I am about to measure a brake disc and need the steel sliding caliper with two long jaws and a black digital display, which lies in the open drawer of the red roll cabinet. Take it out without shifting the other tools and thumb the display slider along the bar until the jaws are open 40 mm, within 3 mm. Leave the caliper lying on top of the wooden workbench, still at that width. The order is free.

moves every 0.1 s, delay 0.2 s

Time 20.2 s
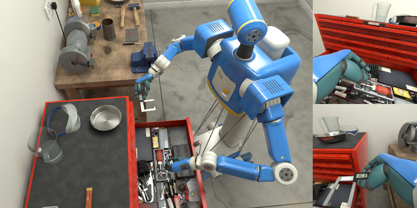C554 R476790484494571430400500509013t515527624i517566625m506545563e541781586 L516811391455567559579500561007t515464624i521443626m504442626e640777361

R476482554t506534486
R476484554
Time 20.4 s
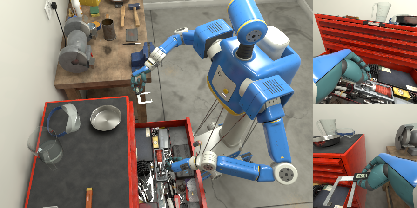C554 R471786494495571430400500508013t515527624i517566625m506545563e544773593 L516811391455567559579500561007t515464624i521443626m504442626e640777361

R476486554
R476488554500501500500
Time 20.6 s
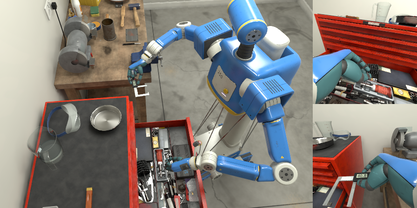C554 R466783504495571430400500507013t516527624i517566625m506545563e547766598 L516811391455567559579500561007t515464624i521443626m504442626e640777361

R476489554500503501500
R475492555500504500500
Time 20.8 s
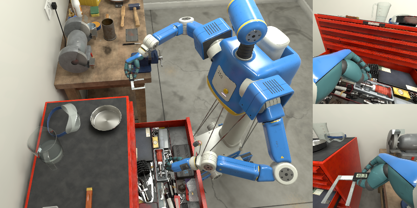C554 R461781514495571430400500507013t517527624i517566625m506545563e550761602 L516811391455568559579500561007t515464624i521443626m504442626e640777361

R475494555500505500500
R475498555500506500500
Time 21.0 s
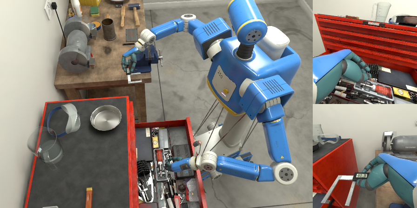C554 R456780525493571430400500510013t517527624i517566625m506545563e553759603 L516811391455568559579500561007t515464624i521443626m504442626e640777361

R475501554500506500500
R476504553500507500500e500500500
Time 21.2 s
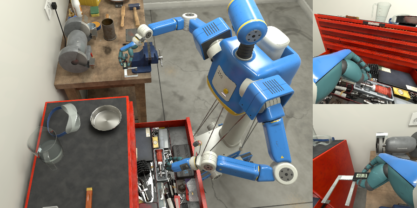C554 R451779536491571430401500513013t517527624i517566625m506545563e554759604 L516811391455568559579500561007t515464624i521443626m504442626e640777361

R475507553500507500500e497500499
R475512552500508500500
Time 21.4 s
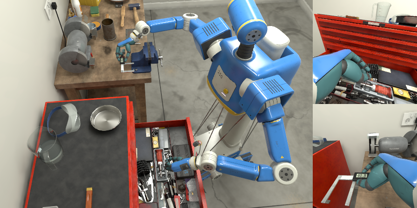C554 R446780546488571431402500517013t517527624i517566625m506545563e554759603 L516811391455568559579500561007t515464624i521443626m504442626e640777361

R475516551500508500500
R476520550501508501500
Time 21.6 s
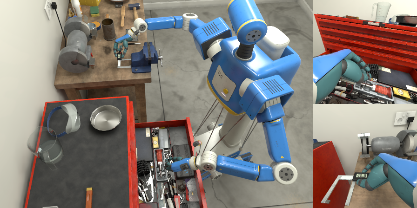C554 R441783556485571431402500522013t517527624i517566625m506545563e553760603 L516811391455568559579500561007t515464624i521443626m504442626e640777361

R476522549501507501500
R477525547501506500500
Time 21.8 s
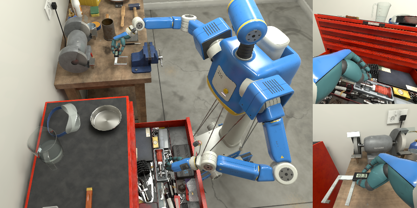C554 R436787566481571432404500527013t517527624i517566625m506545563e551762602 L516811391455568558579500561007t515464624i521443626m504442626e640777361

R478527544500505500500
R482529536
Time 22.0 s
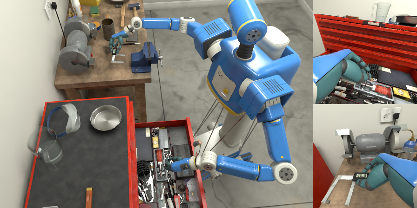C554 R431792575478571433405500531013t517527624i517566625m506545563e547764599 L516811391455568558579500561007t515464624i521443626m504442626e640777361

R487529527
R493525517
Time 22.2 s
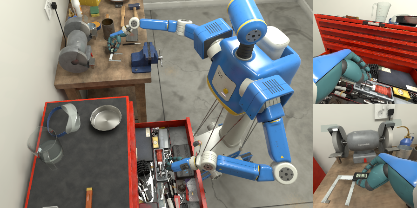C554 R426798583477571433406500533013t517527624i517566625m506545563e543767596 L516811391455568558579500561007t515464624i521443626m504442626e640777361

R497518509
R500510503
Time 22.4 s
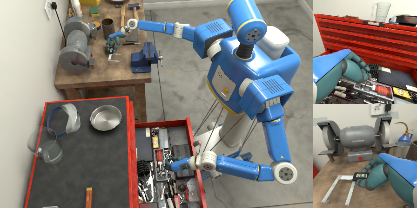C554 R424804587477571433406500533013t517527624i517566625m506545563e540770593 L516811391455568558579500561007t515464624i521443626m504442626e640777361

R501502500
hold
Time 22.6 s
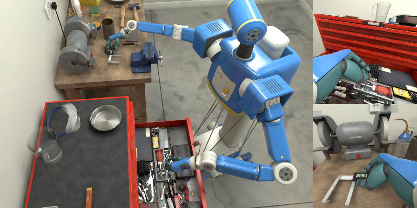C554 R424806588477571433406500533013t517527624i517566625m506545563e539771592 L516811391455568558579500561007t515464624i521443626m504442626e640777361

hold
hold
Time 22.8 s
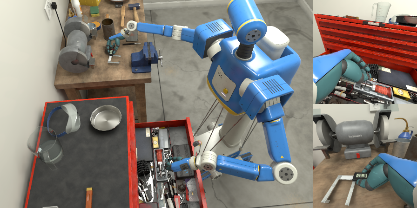C554 R424807588476571434406500533013t517527624i517566625m506545563e539771592 L516811391455568558579500561007t515464624i521443626m504442626e640777361

hold
R502497499 L502499499
R503496498 L502499498
hold
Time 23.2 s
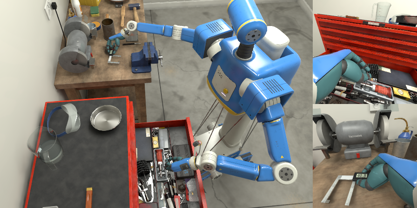C554 R424807588477571434406500533013t517527624i517566625m506545563e539771592 L516811391455568558579500561007t515464624i521443626m504442626e640777361

L502499498
hold
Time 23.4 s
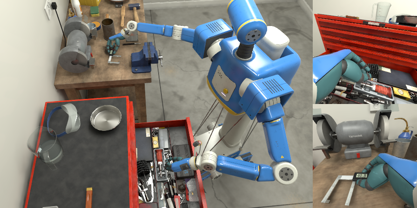C554 R424807588477571434406500533013t517527624i517566625m506545563e539771592 L516811390455568558579500561007t515464624i521443626m504442626e640777361

hold
Lt500502500i500497500m500498500
R501499500 Lt500514500i500485500m500486500
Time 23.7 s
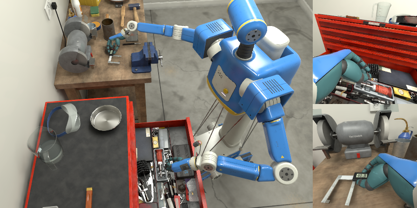C554 R424807588476571434406500533013t517527624i517566625m506545563e539771592 L516811390455568558579500561007t515464624i521443626m504442626e640777361

R502501500 Lt500522500i500480500m500480500
R502503499 Li500481500m500482500
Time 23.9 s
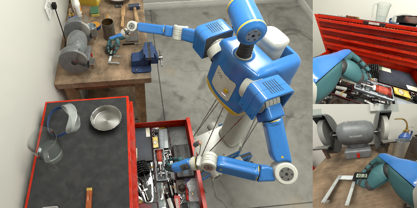C554 R424807588476571434406500533013t517527624i517566625m506545563e539771592 L516812390455568558579500561014t515467624i521439626m504438626e640777361

R502504499 Lm500489500
R501504499
